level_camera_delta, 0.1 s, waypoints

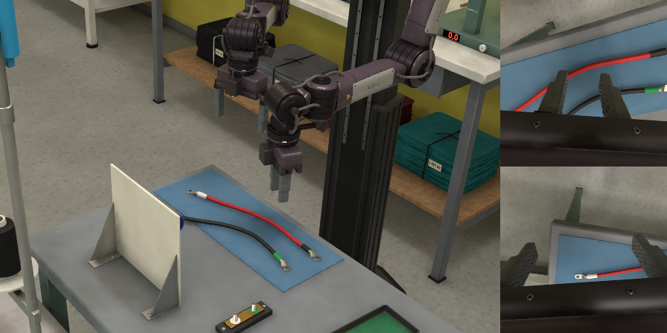R 12 830 1570, 0 100 0, 82 0 -58, 110. L 98 886 1358, 0 100 0, 33 0 -94, 36. Camera 1831, 2 52 85, 100 -4 0

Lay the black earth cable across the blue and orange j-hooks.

R500500500 L470509493500525501500
